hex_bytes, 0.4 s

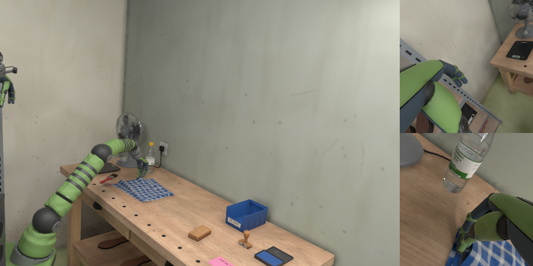R -320 795 2097, -5 100 -5, 71 7 70, 0, tips 15 28 147, 22 38 142, 5 40 143. L -936 308 1658, 0 100 0, 19 0 -98, 118, tips 15 27 141, 23 -110 144, 6 -110 144. Camera 816, 2 21 98, 100 -10 0

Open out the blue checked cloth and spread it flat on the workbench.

800800800800800800E767F572880382E90983780591182A800800800800800800000800800800800800800800800800
